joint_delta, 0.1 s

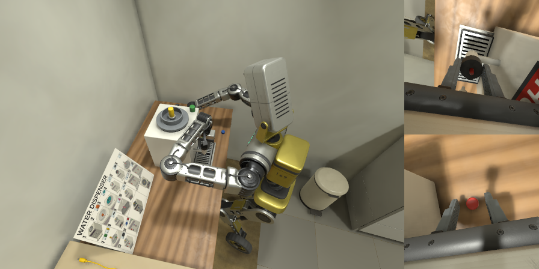R joints 88 20 -116 59 -92 36 -154, 660 -130 47, 49 18 -85, 34 -94 0, 47. L joints 95 25 -87 115 -83 93 20, 345 43 195, 0 0 -100, 94 34 0, 38. Torso joints 347. Base. Camera 7 610 1066, 34 -55 -76, -86 -51 -1

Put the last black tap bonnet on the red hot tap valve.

L495501496502493495501490 B500500500
